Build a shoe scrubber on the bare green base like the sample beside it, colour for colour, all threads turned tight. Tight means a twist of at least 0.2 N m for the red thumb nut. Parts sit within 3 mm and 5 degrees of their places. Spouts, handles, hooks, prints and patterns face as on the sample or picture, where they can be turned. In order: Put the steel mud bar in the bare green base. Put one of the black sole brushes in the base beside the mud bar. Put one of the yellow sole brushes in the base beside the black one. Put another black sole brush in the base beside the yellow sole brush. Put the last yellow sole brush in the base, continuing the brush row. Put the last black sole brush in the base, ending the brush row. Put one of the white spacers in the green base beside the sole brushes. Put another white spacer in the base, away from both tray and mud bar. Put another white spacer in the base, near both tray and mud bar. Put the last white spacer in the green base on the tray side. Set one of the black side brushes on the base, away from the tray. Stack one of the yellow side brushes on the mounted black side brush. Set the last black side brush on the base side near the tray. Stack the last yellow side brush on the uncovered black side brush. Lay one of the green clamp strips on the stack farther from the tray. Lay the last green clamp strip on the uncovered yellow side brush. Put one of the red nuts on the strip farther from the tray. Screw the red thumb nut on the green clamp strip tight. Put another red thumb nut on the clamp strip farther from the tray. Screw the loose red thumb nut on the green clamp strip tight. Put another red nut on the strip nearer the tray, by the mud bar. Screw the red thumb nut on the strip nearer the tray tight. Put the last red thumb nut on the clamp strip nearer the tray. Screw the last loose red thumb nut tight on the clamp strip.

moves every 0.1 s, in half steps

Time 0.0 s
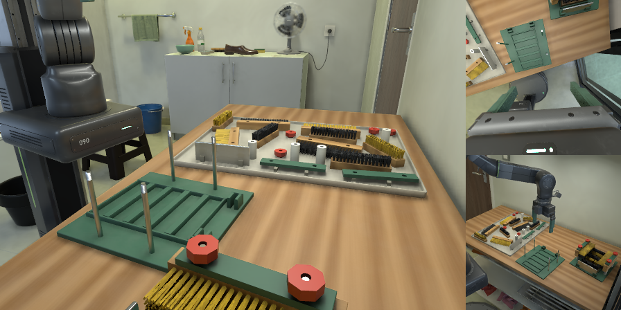C523 R438490360500600500448500415110e404401441

R499498502
B501505506
B503518520
B504533538
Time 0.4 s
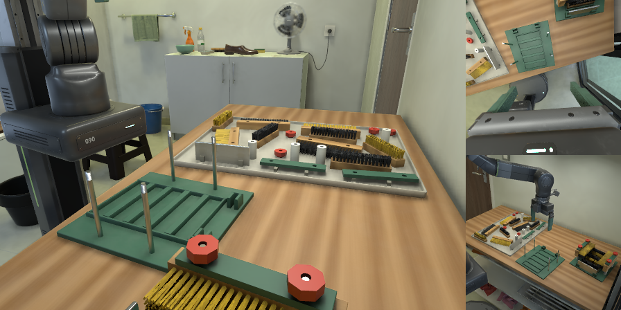C523 R445490366500600501452501413110e407401444

B505545551
B506550557
B506547554
B505537543
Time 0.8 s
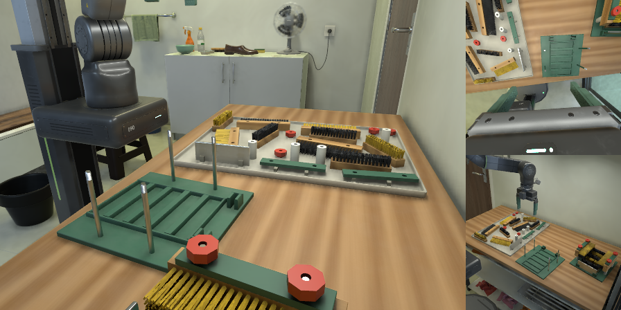C523 R475490397500600500467500406110e423401466

B503523526
hold
hold
hold
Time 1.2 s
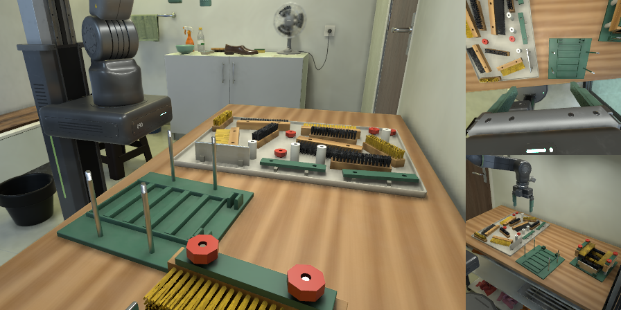C523 R478490402500600500469500405110e427401473

hold
hold
hold
R499500502
hold
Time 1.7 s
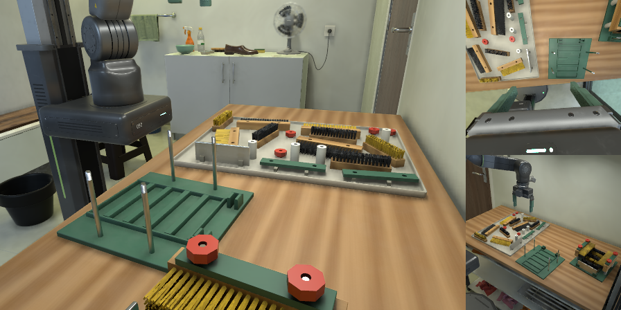C523 R478490402500600500469500405110e427401472

hold
R500510504
R503522508
R507542514
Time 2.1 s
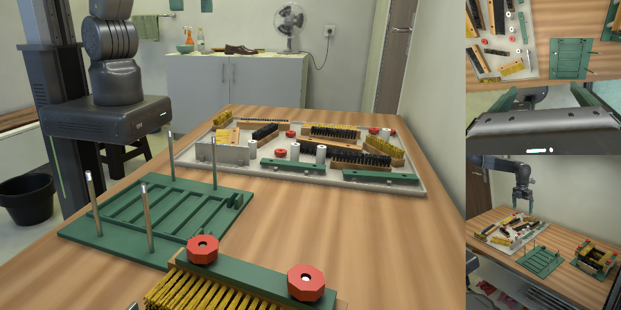C523 R479493403500600500469500405110e427401472

R511564519
R513582524
R516594527500498500460
R515598529500498500460
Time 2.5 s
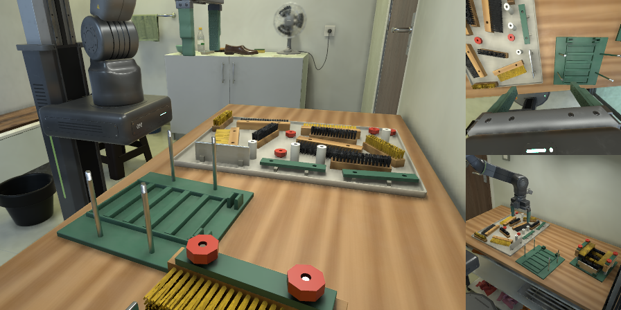C523 R482513408499600500470500405110e433403469

R516598527498500499460
R516598527
R517598530501498498460
R515598529501498498460
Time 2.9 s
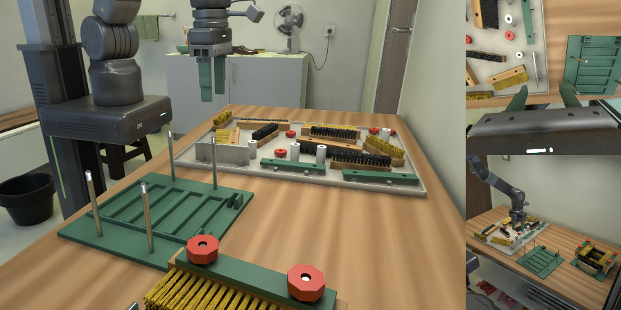C523 R486535414500600500471500404053e444407463

R515596529500498500460
R513584524
R510570520
R505550513
